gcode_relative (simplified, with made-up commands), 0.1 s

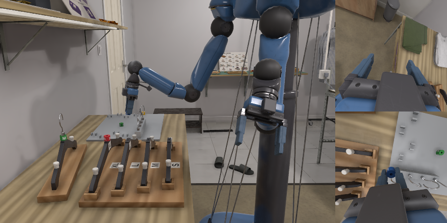R 563 -283 169, 19 -3 -98, 5 -100 4, 25. L 335 539 258, 40 51 -77, 91 -31 27, 94. Base. Camera 731 1122 528, -25 -93 -25, -96 26 -2

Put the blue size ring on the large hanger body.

T1 G91 G1 X3.5 Y22.4 Z4.5 A0.7 B-0.1 C-0.2 S0.8
